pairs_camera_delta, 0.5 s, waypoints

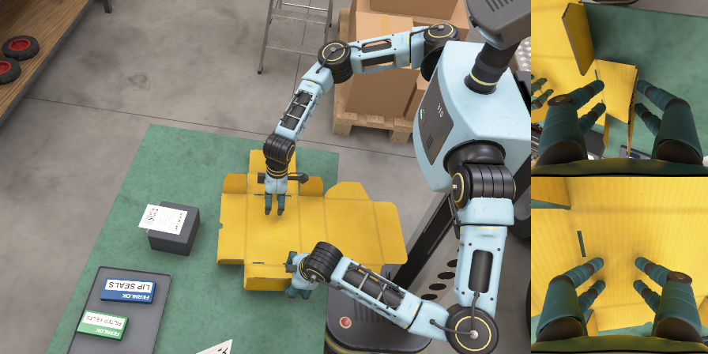R 24 81 1362, -6 71 70, 1 70 -71, 40, tips 19 -28 131, 19 28 131, -19 28 131, -19 -29 131. L 75 258 1167, -22 34 91, -7 93 -37, 41, tips 19 29 131, 19 -28 131, -19 -28 131, -19 30 131. Base. Camera 1135, 6 -62 -78

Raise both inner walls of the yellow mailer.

R: position x=+1 y=+3 z=+5 rotation rx=-0.8 ry=+0.1 rz=-0.1 grip=+1 thumb thumb_x=+1 thumb_y=-1 thumb_z=+1 index index_x=+0 index_y=+0 index_z=+0 middle middle_x=+0 middle_y=+0 middle_z=+0 ring ring_x=+0 ring_y=+1 ring_z=+0 | L: position x=+3 y=-82 z=-3 rotation rx=+12.1 ry=+1.6 rz=+2.2 grip=-1 thumb thumb_x=+0 thumb_y=-2 thumb_z=+0 index index_x=+0 index_y=+0 index_z=+0 middle middle_x=+0 middle_y=+0 middle_z=+0 ring ring_x=+0 ring_y=-4 ring_z=+0 | base forward=+0 left=+0 turn_left=+0.0
